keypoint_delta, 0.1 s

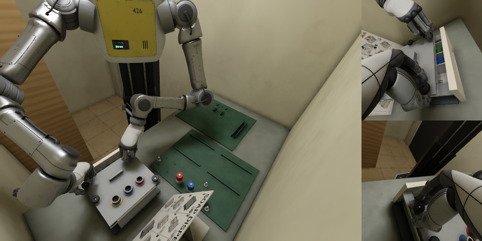R -321 618 298, 1 100 -1, 1 1 100, 33, tips 15 26 134, 25 75 136, 6 75 135, -11 43 71. L -186 618 449, -1 100 1, 34 0 94, 33, tips 15 -26 134, 26 -75 135, 7 -75 135, -11 -44 71. Base. Camera 752, 4 67 74, 100 -6 0

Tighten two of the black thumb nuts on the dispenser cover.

R502499500514501509481500494t500500500i500500500m500500500r500500500 L497500503485500505521500490i500500500m500500500r500500499 B500500500
